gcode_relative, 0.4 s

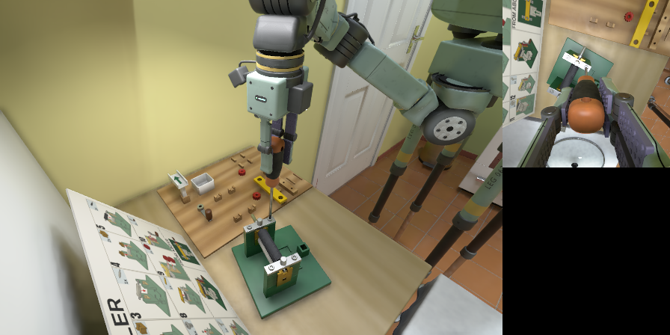R 759 100 285, 0 0 -100, -82 -58 0, 31. Base. Camera 895 415 532, -22 -75 -62, -96 30 -1

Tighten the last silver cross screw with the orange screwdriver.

G91 G1 X-0.1 Y0.2 Z-0.1 A0.2 B-0.1 C-48.0 S0.2
